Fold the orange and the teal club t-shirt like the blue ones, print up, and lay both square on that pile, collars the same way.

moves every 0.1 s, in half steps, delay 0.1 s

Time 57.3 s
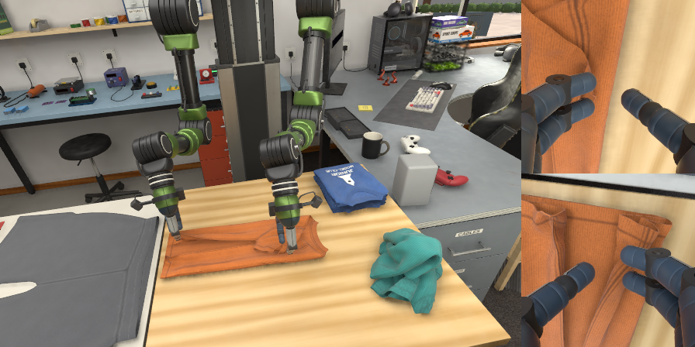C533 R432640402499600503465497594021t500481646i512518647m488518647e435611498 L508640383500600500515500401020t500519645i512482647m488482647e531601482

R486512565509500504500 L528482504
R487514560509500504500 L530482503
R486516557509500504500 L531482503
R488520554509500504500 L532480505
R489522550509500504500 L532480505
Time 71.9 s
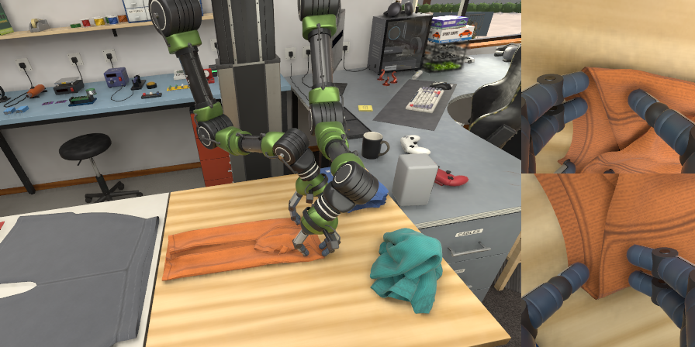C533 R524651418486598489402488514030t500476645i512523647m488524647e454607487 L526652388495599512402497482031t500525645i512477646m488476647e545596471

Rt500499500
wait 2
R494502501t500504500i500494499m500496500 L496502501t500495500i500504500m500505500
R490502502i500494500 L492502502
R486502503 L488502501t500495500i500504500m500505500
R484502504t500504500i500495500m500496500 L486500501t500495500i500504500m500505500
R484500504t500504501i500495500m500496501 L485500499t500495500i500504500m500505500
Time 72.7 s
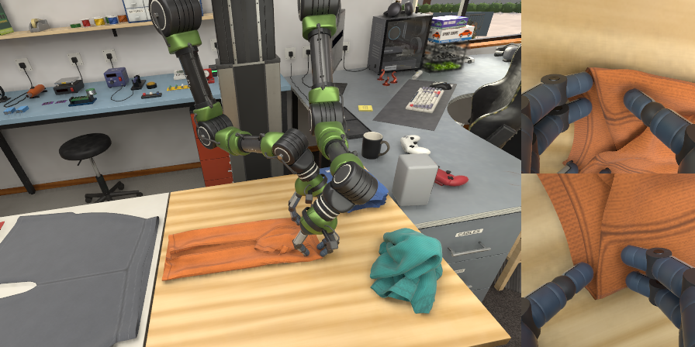C533 R523652418486598490402488514023t500480645i512518647m488521646e454608487 L525652388495599512402497482023t500520645i512480646m488481647e545596471

R484500504i500494500m500496501 L485500499t500496500i500504500m500505500
R484500504t500504501i500495500m500496501 L487502499t500496500i500504500m500505500
R484502504t500505500i500494500m500495500 L487502499t500496501i500504501m500505500
R488502503t500506500i500494500m500495500 Lt500496501i500504501m500506500
Rt500506500i500494500m500495500 Lt500496500i500505500m500506499
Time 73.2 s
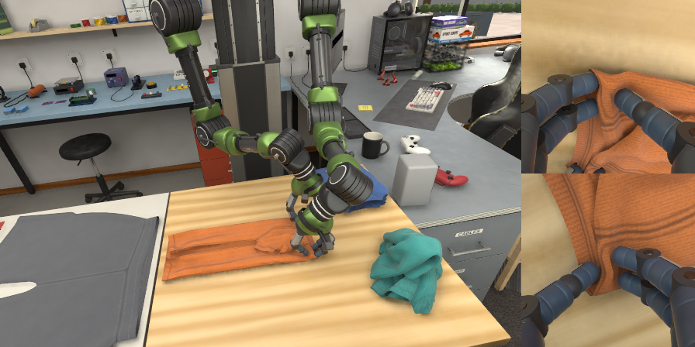C533 R521651418486598490402488514011t500485646i512511647m488514647e452608488 L522652387495599512402497482010t500513645i512484647m488487647e544595470

Rt500506499i500494499m500495500 L496502501t500495500i500506500m500506500
Rt500507499i500494499m500495500 Lt500495500i500507500m500506500
Rt500507499i500494500m500495500 Lt500495500i500504500m500506500
Ri500495500m500494500 Lt500500499i500501499m500507499
Rt500501499m500494499 Lt500493497i500508497m500506497
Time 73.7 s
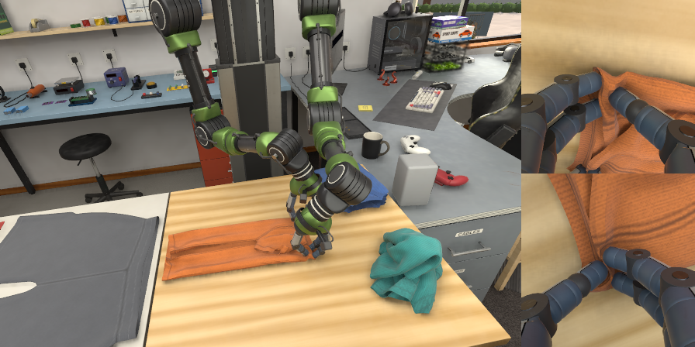C533 R520651418486598490402487514000t500491646i512505647m488509647e452608489 L522652387495599512402498482002t500509647i512487648m488493648e544595470

Rm500496499 Lt500483492i500516494m500513494
Rt500513494i500489495m500491496 Lt500474486i500523490m500519489
Rt500523489i500483491m500484492 Lt500473484i500523489m500522488
Rt500529483i500477487m500479489
hold
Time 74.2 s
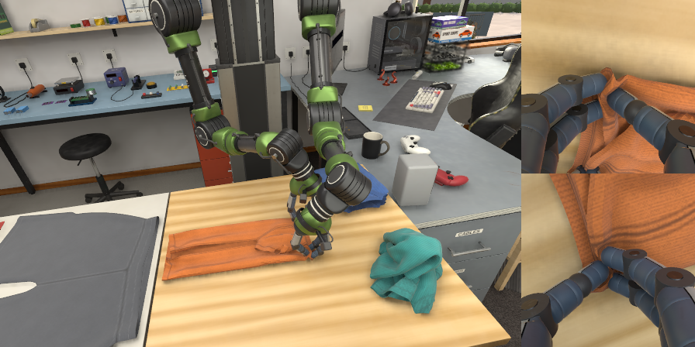C533 R520651418486598490402487514000t500493646i512503648m488506647e452608488 L522652387495599512402497482000t500507645i512491646m488494647e543595470

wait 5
R499498502 L500496502
R499490502 L500490502498498500500
R500482502500500498500 L502482501
R500474502 L502474501499496502500
R500468502499500496500 L502466501
R500466502 L503464503499496502500
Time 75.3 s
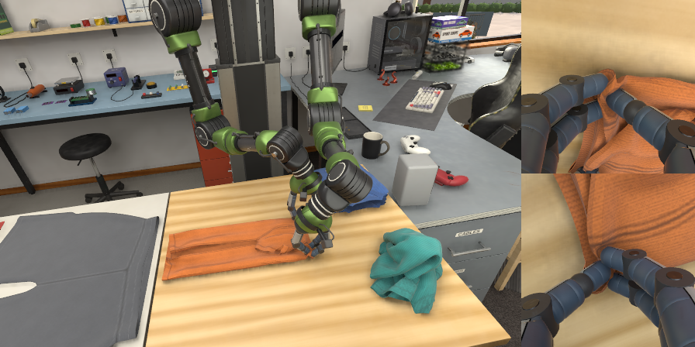C533 R520649418487599490402488514000t500493645i512503648m488506647e452608488 L522650387495599511402497481000t500507645i512492646m488494647e544596471

R502466501499500496500 L503464503
R502468501 L503466503500496502500
R502472501 L502472501
R500476502500500498500 L502476501500498502500
R500486502
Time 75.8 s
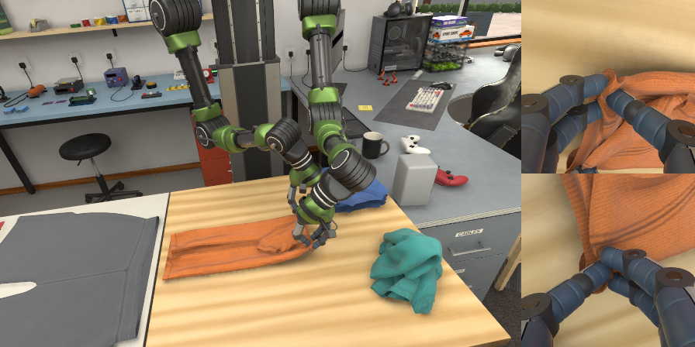C533 R521643418489599489402490514000t500494645i512503648m488506647e452608488 L523643387493599511403495478000t500507645i512492646m488494647e544596471

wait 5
L498498500
hold
hold
hold
R503488503 L503490503499498502500
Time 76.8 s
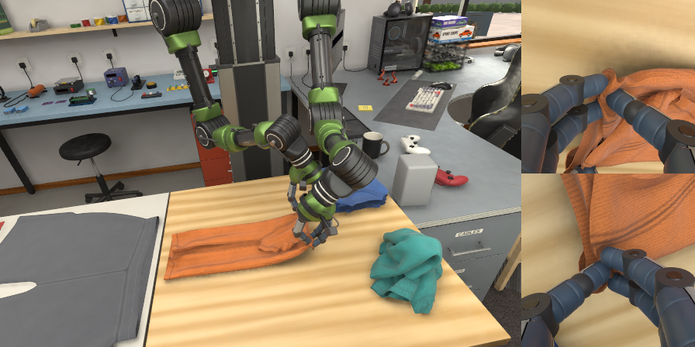C533 R521641418489599489401491514000t500494645i512503648m488506647e453608488 L523641387492599511403495478000t500507645i512492646m488494647e544596471

R505478503500500498500 L507480503499494504500
R507468504 L511470504497492507500
R509466504 L513464503497492507500
R509464504500500498500 L513462505497492507500
R511462504 L513462505497492507500
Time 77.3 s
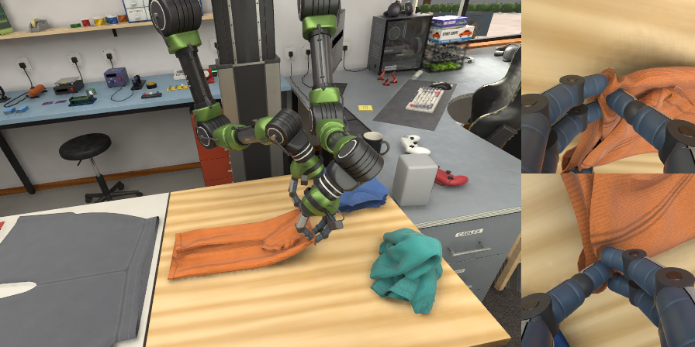C533 R522637418490599489401492514000t500494645i512503648m488506647e453608487 L524637387488599509404491474000t500507645i512492646m488494647e546597472

R511460504501500498500 L513462505497492507500
R512460506501498498500 L513460503497492507500
R512460506 L513460503499492506500
R512460506499500496500 L513460503499492506500
R511460504 L513460505499494504500
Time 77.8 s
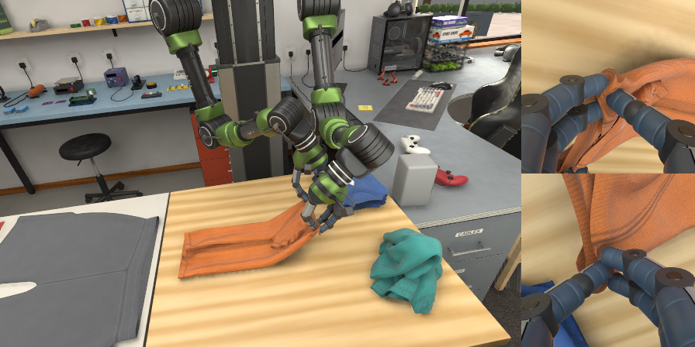C533 R524629419492599489401493513000t500494645i512503648m488506647e456607485 L527629388483598507406486469000t500507645i512492646m488494647e548597473

R511460504500500498500 L513460505499494504500
R511458504 L513458505
R513458503500500498500 L515458503499496502500
R513460503500500498500 L513458503500496502500
R511462504 L513460503500496502500
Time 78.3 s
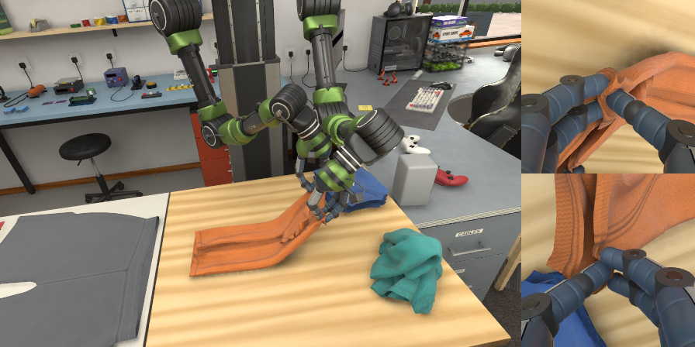C533 R527621419493599489401495514000t500494645i512503648m488506647e459605482 L530621388480598506408484466000t500507645i512492646m488494647e549597473

R509466504 L509466504500496502500
R505472505500500498500 L507472503
R500482502 L499482502
R492490502499498496500 L492490502500500498500
R479496499 L478496501501500496500
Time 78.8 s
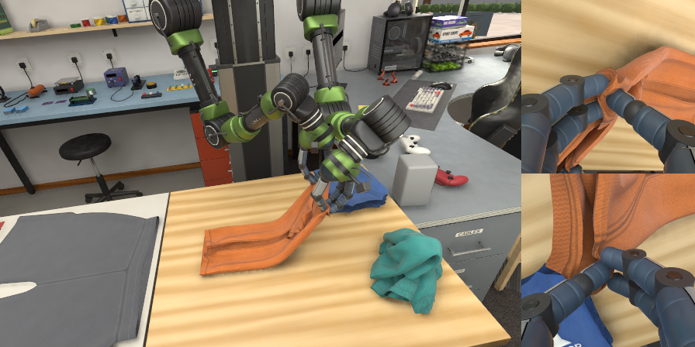C533 R529615420494599488401496514000t500494645i512503648m488506647e462604480 L532615388479598506408483464000t500507645i512492646m488494647e550596472

R467498497499498496500 L467498499503502493500
R456498498499498496500 L456498498502502491500
R451498499 L452498497502504491500
R452500497499498496500 L452498497502504491500
R454500498 L454498496503504493500
